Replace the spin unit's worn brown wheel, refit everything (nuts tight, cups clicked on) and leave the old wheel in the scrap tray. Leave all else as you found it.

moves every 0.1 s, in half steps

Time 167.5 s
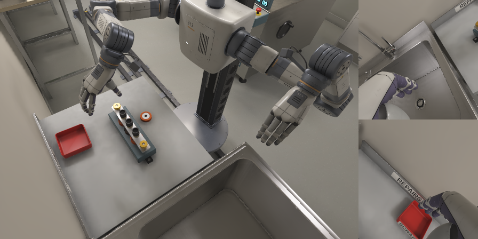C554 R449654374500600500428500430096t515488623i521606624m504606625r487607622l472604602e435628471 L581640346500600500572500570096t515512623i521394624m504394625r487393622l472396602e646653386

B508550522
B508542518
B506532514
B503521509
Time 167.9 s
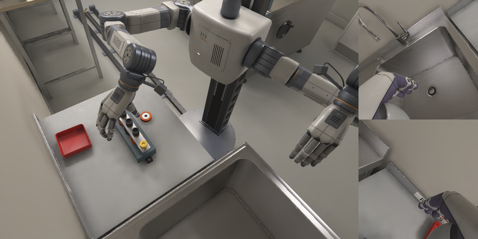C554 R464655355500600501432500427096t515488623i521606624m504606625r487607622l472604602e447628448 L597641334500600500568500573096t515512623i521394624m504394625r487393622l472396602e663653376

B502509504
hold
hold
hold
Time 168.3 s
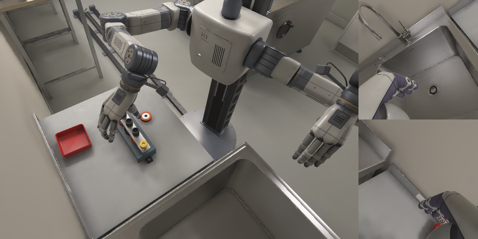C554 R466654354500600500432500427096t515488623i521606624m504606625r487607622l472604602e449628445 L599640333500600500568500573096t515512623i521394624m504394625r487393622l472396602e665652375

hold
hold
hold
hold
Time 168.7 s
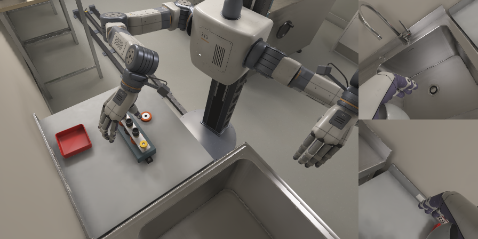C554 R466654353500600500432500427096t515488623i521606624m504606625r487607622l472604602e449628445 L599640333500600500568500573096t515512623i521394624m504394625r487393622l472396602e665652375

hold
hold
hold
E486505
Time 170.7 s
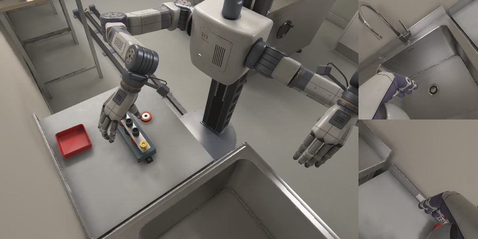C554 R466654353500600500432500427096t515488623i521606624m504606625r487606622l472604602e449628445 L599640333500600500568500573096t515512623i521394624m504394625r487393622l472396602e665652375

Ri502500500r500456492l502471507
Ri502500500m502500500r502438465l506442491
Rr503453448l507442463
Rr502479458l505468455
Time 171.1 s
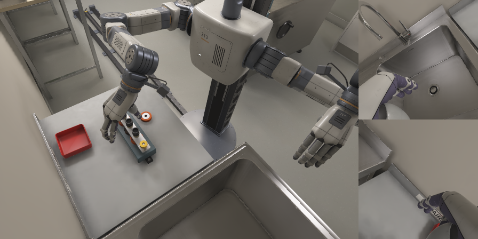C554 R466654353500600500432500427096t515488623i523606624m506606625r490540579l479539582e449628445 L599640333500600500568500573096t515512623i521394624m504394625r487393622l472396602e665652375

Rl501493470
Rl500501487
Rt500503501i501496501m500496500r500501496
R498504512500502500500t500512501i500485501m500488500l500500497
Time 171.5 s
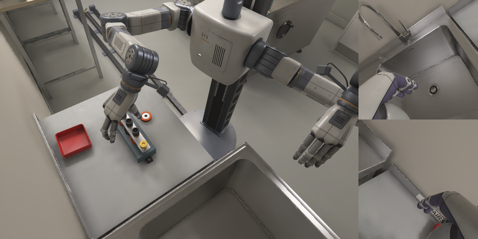C554 R466654353500600500432500427096t515488623i523604625m506605625r490539569l479539561e449628445 L599640333500600500568500573096t515512623i521394624m504394625r487393622l472396602e665652375

R496510530500504500500m500488500
R493518556500508500500t500512500i500489500m500488500
R488524578500512500500t500511500i500489500m500488500
R487530590500516500500t500513500i500488500m500488500
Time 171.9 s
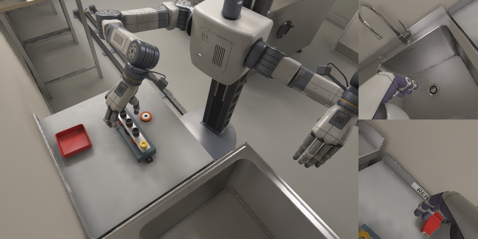C554 R464658366500600499427499431065t515506624i523585626m506587625r490540566l478539560e443630452 L599640333500600500568500573096t515512623i521394624m504394625r487393622l472396602e665653375

R487532595501516498500t500513500i500489500m500488500
R489530594501516498500t500511500i500490500m500488500
R488528591503514500500t500509500i500495500m500495500
R491524575503512500500t500502500i500497500m500495500e477494556
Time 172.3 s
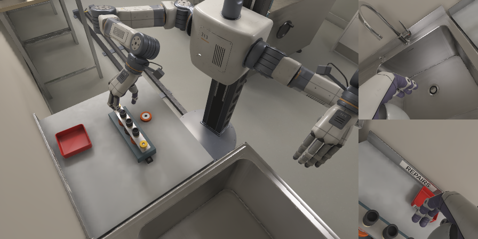C554 R462665385500600500420500440041t515519624i523574626m506575625r490540566l478539560e435634466 L599640333500600500568500573096t515512623i521394624m504394625r487393622l472396602e665653375

R494518552501508498500t500503500e486486543
R497508526500504500500t500506499i500495499m500495499r500500499l501500499
Rt500501500i500499500m500499500l501500500
Rt499500500
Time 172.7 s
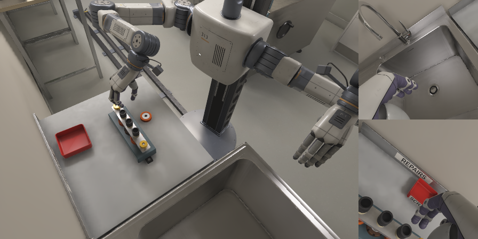C554 R461666390500600500419500442035t515522624i523571625m506572625r490540566l479539560e433632472 L599640333500600500568500573096t515512623i521394624m504394625r487393622l472396602e665652375

R500500500t500498500
hold
R497506500
R489520494
R482536491500502500500
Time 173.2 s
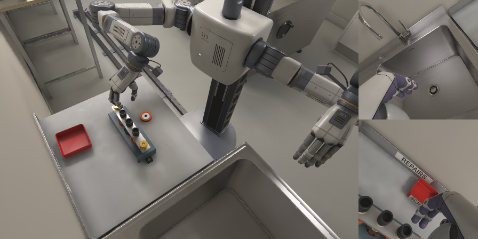C554 R460668390500600500419500442037t515521624i523572626m506572625r490540566l479539560e433633472 L599640333500600500568500573096t515512623i521394624m504394625r487393622l472396602e665652375

R476550488
R476554488500502500500
R486546491
R495538496
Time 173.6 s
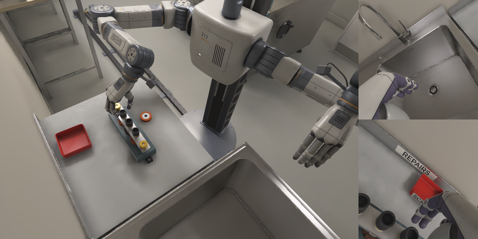C554 R456677388500600500418500443037t515521624i523572626m506572625r490540566l479539560e432638472 L599640333500600500568500573096t515512623i521394624m504394625r487393622l472396602e665652375

R500532500
R500524500
R500512500
hold
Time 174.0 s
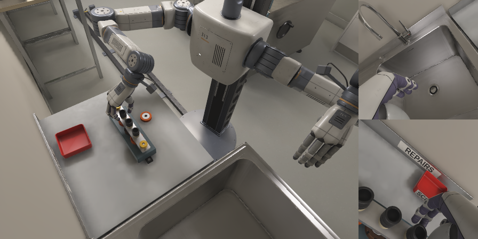C554 R456683388500600500418500443037t515521624i523572626m506572625r490540566l479539560e432641473 L599640333500600500568500573096t515512623i521394624m504394625r487393622l472396602e665652375

hold
Rt500503500i500496500m500496500
Rt500504500i500494500m500495500
Rt500504500m500495500
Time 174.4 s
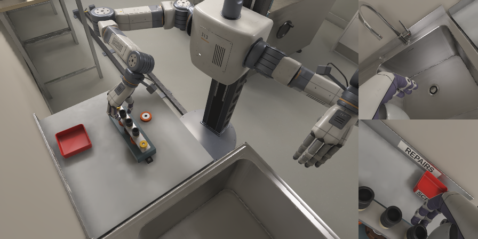C554 R456683388500600500418500443030t515523624i523568626m506569625r490540566l479539560e432641473 L599640333500600500568500573096t515512623i521394624m504394625r487393622l472396602e665652375

Rt500504501i500494500m500495500
Rt500503500i500494500m500495500
Rt500504500i500494500m500495500
Rt500505500i500499500m500495500
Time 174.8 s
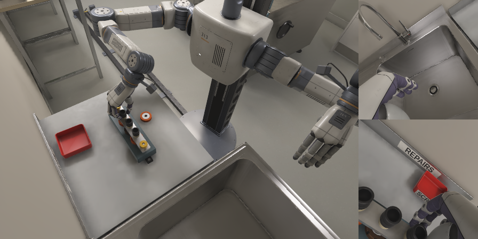C554 R456683388500600500418500443021t515527625i524563626m506563626r490540566l479539560e432641473 L599640333500600500568500573096t515512623i521394624m504394625r487393622l472396602e665652375

Rt500502499i500496499m500498499
Rt501514496i499491497m500494497r500500498l500501498
Rt502522493i498486496m500490495r500500497l500500497
Rr500500497l501500497
Ri498487496m500490496r500500497l501500497
R500498500t502521493r500500497
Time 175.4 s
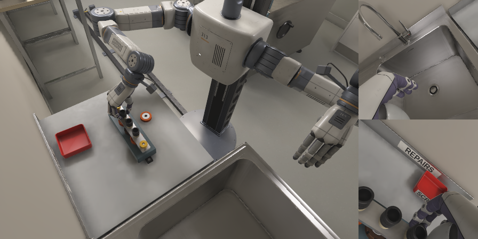C554 R456683388500600500418500443018t515529624i524562626m507562625r490540562l479539556e432641473 L599640333500600500568500573096t515512623i521394624m504394625r487393622l472396602e665652375

R500494500r500500497l500500498
R501488498m499490496r500500497l500500498
R501482498t503524492i497485495m499488495l500501498
R501476498t503527490i497484494m499487494r500501497l500501498
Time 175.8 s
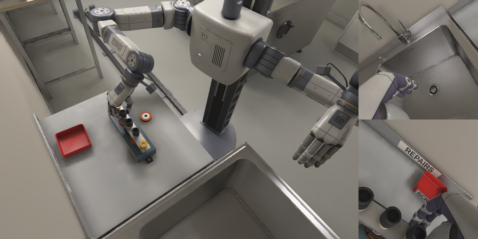C554 R456683388500600500418500443018t515529624i524562626m506562625r490540559l479540554e432640473 L599640333500600500568500573096t515512623i521394624m504394625r487393622l472396602e665652375

R501470498t504530488i497483493m499486493l500501498
R502476501t504529489i497484494m499487494
R500492503t503521493i497488496m499492497r500501499l500501499
Rl500501499
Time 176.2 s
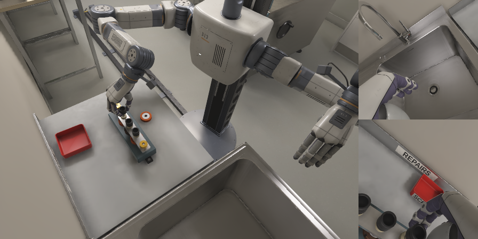C554 R456678388500600500418500443017t515529624i524562626m506561625r490541557l478541552e432638472 L599640333500600500568500573096t515512623i521394624m504394625r487393622l472396602e665652375

Rr500501499
R500500500i498486495r499501499
hold
R497498497t502519494i498487496m500493497r500501500
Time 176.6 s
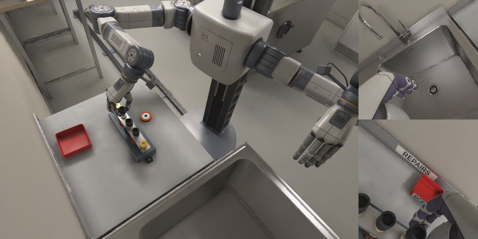C554 R456678388500600500418500443018t516529624i524562626m505561625r490542556l478542551e432638473 L599640333500600500568500573096t515512623i521394624m504394625r487393622l472396602e665652375

R492490494t502517495i498488496
R480488486t501516495i498489496m501494498
R460498473m501495498
R442516461t501515496m500495498
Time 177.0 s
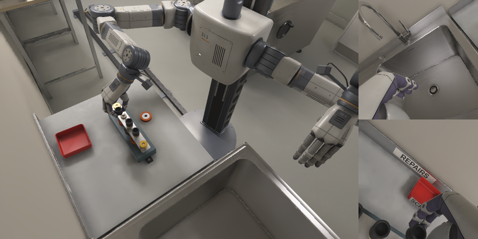C554 R451676385500600500418500443018t515528624i524562626m506561625r490543556l478542551e432637472 L599640333500600500568500573096t515512623i521394624m504394625r487393622l472396602e665652375

R434538454i498490497
R436558456t502517495m499494497
R450576467t502519494i498489496m500493497
R465584477t502521493i498487496
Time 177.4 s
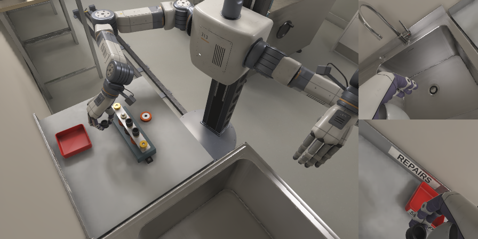C554 R439687376500600500418500443018t515528624i524562626m506561625r490543556l478542551e433643470 L599640333500600500568500573096t515512623i521394624m504394625r487393622l472396602e665652375

R482578488
R491560495
R497542500t502518495i497488496
R500524500t502513496i497490496m500495498
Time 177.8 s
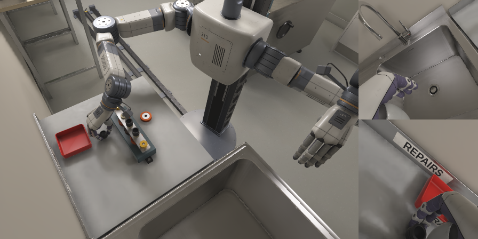C554 R436700374500600500418500443018t515529624i525562626m506561625r490543556l478542551e433649469 L599640333500600500568500573096t515512623i521394624m504394625r487393622l472396602e665652375

hold
Rt502514496i498490497m500496498
Ri499491497
hold
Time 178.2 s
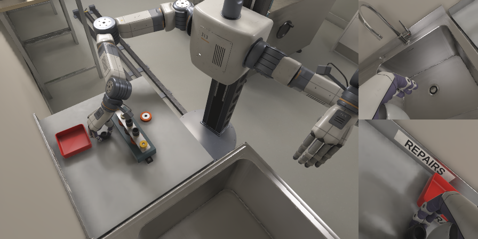C554 R436702374500600500418500443019t516528624i524562626m507561625r490543556l478542551e433650469 L599640333500600500568500573096t515512623i521394624m504394625r487393622l472396602e665652375

Rt501512497i499492498m500497499
R500502500t500505499i499497499m500499500
Rt500499500i499501500m500501500
Rt500497500i499503500m500503500
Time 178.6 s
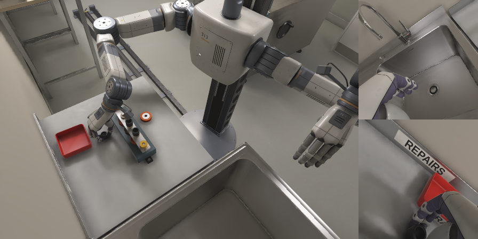C554 R436702374500600500418500443021t516527624i524563626m507562625r490543556l478542551e433650469 L599640333500600500568500573096t515512623i521394624m504394625r487393622l472396602e665652375

Rt500496500i500505500m500504500
R499494502t500492500i500512500m500511500r500499502l500499503
R500478500t500491500i500512500m500509500r500498506
R506448499t500496500i500507500l501498506
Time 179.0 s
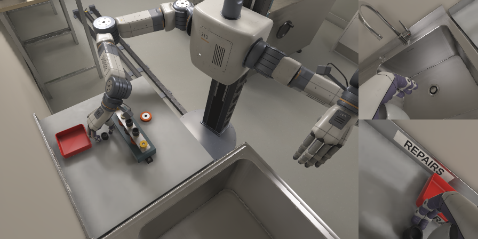C554 R436700374500600500418500443038t516519624i524573626m507571625r490541559l478541553e433649469 L599640333500600500568500573096t515512623i521394624m504394625r487393622l472396602e665652375

R513422500t500501500i500500499
R530406504i500498500r500500502l500500503
R549404506i500498500r500500502l500500502
R572416507t499501500r500500502l500500502
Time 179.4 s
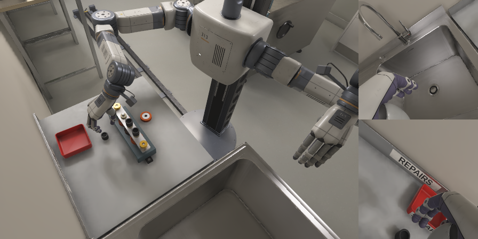C554 R442682375500600499418499443038t516520624i524573625m507573625r490541563l478540558e433640468 L599640333500600500568500573096t515512623i521394624m504394625r487393622l472396602e665652375

R588436509r500500502
R588462509r500500502
R573488508
R550520505
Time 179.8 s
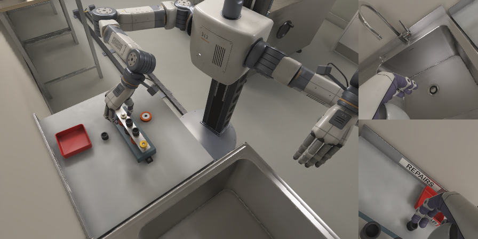C554 R459673377499600500418499443037t515521624i524573625m507573625r490541565l478539559e436635462 L599640333500600500568500573096t515512623i521394624m504394625r487393622l472396602e665652375

R524546502501500498500
R509554502
R502542501
R500522500
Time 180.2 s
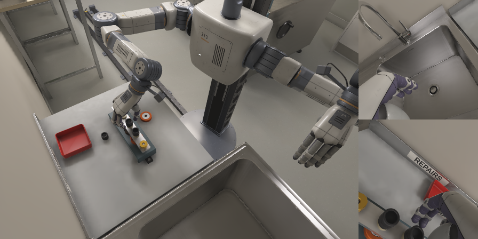C554 R463682377500600500418500443037t515521624i524573625m507573625r490541566l478539559e437639461 L599640333500600500568500573096t515512623i521394624m504394625r487393622l472396602e665652375

R500510500
hold
hold
hold
Rt500505500i500495500m500495500
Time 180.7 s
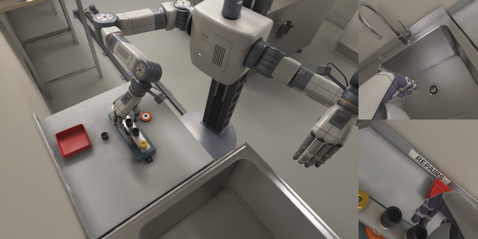C554 R463683377500600500418500443037t515521624i524573625m507573625r490541566l478539559e437639461 L599640333500600500568500573096t515512623i521394624m504394625r487393622l472396602e665652375

hold
Ri500495500m500495500
Rt500504500i500495500m500495500
Rt500504500i500495500m500495500
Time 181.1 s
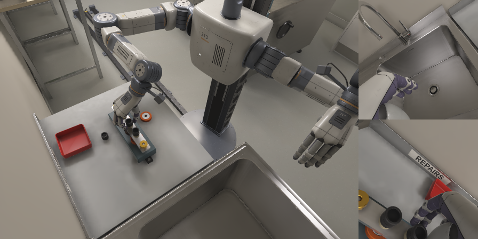C554 R463683377500600500418500443025t515526624i524566626m507566625r490541566l478539559e437639461 L599640333500600500568500573096t515512623i521394624m504394625r487393622l472396602e665652375

Rt500504500i500495500m500495500
Rt500499500i500495500m500495500
Rt500503499i500498499m500499499
Rt501516495i499493497m499494497r500500499l501500499
Rt503527491i498489496m499490495r500500497l501500497
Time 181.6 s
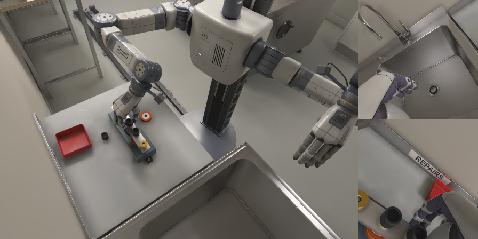C554 R463683377500600500418500443020t515528624i524563625m507563625r490541565l479539559e437639461 L599640333500600500568500573096t515512623i521394624m504394625r487393622l472396602e665652375

Rt504531488i498486495m499487494
R500498500i498485495r500500497
R498494499m499486494r500500497l500500498
R498490499l500500498
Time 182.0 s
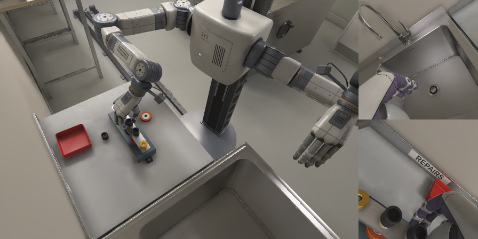C554 R463683377500600500418500443018t515530624i525562625m506562624r490540562l479539556e437639461 L599640333500600500568500573096t515512623i521394624m504394625r487393622l472396602e665652375

R498484499r500500497l500501498
R500478500
R500472500t504530488m500488494r500501497l500501498
R502482501t503528489m500489495l500501498
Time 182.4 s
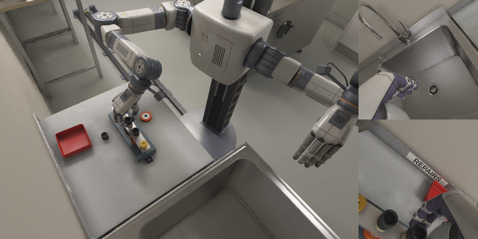C554 R463680377500600500418500443017t515530624i525562625m505561624r491540559l479540554e437638461 L599640333500600500568500573096t515512623i521394624m504394625r487393622l472396602e665652375

R500484497t502521493i497489496m501493497r499501498l500501498
R495480496r499501498l500501498
R485480490
R466492478t502520493r500501499
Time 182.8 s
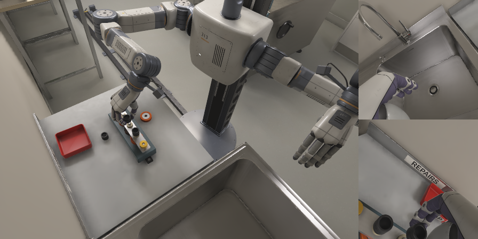C554 R461675376500600500418500443018t515530624i524563625m507562625r490542556l478542551e437636461 L599640333500600500568500573096t515512623i521394624m504394625r487393622l472396602e665652375

R448514463
R432538453
R430558453t502522493i498487496m499491496r500501500
R443574462t503525491i498486495m499490495
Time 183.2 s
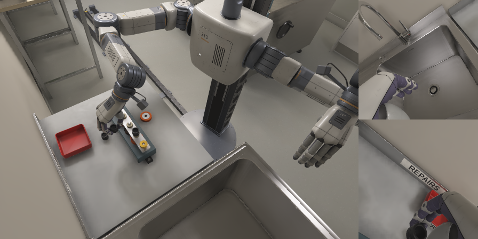C554 R449682368500600501418501443018t515530624i524563625m506562625r490543556l478542551e437639459 L599640333500600500568500573096t515512623i521394624m504394625r487393622l472396602e665652375

R462586474t503528490i498484495m499488495
R479582485t503529489i497483494
R489568494
R497546497t502523492i497486495m500490496
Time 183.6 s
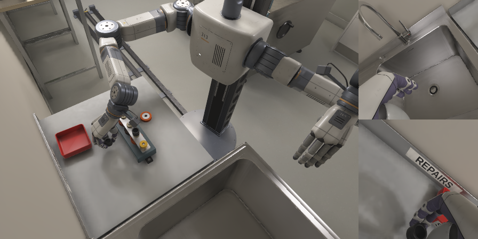C554 R443698364500600500418501443017t515530624i523563626m506562625r490543556l478542551e438647458 L599640333500600500568500573096t515512623i521394624m504394625r487393622l472396602e665652375

R500526500t501519494i498487496m500492497
Re501514498
R502502501
hold
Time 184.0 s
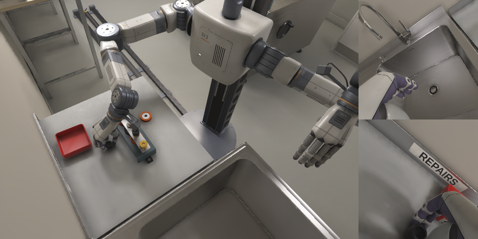C554 R443701364500600500418500443018t515529624i523563626m506562625r490543556l478542551e438650458 L599640333500600500568500573096t515512623i521394624m504394625r487393622l472396602e665652375

hold
R500502500t501518494i499490496m500493497
Rt500508498i500496499m500497499
Rt500499500i500501500m500501500
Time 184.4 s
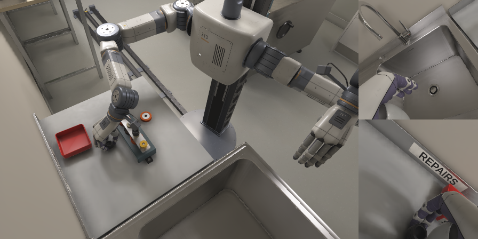C554 R443702364500600500418500443018t515529624i524563625m506562625r490543556l478542551e438650458 L599640333500600500568500573096t515512623i521394624m504394625r487393622l472396602e665652375

R500500500t500497500i499503500m500503500
R500490500t500496500i499505500m500505500
R500472500t500492500i500510500m500510500r500499504l500499503
R506442499t500494500
